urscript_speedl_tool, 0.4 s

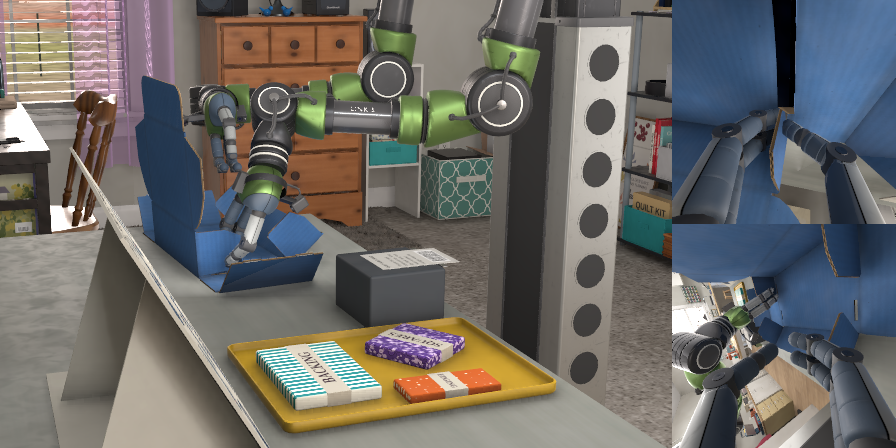R -180 315 1759, 23 55 -80, -15 83 53, 12, tips 0 -15 146, 12 14 147, -12 14 146. L -159 427 1523, -40 91 -4, 36 12 -92, 0, tips 0 5 143, 12 -9 147, -12 -7 146. Base. Camera 454, 0 24 97, 100 -1 0

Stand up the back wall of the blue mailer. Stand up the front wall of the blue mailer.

speedl(in_tool([0.023, 0.036, 0.032, 0.00, 0.00, 0.00]), a=5) # right
rq_move(231) # right
set_thumb([0.000, 0.000, 0.000]) # right
set_index([0.000, 0.000, 0.000]) # right
set_middle([0.000, 0.000, 0.000]) # right
speedl(in_tool([0.000, 0.000, 0.000, 0.00, 0.00, 0.00]), a=5) # left
rq_move(255) # left
set_thumb([0.000, 0.000, 0.000]) # left
set_index([0.000, 0.000, 0.000]) # left
set_middle([0.000, 0.000, 0.000]) # left
set_base([0.000, 0.000, 0.000])
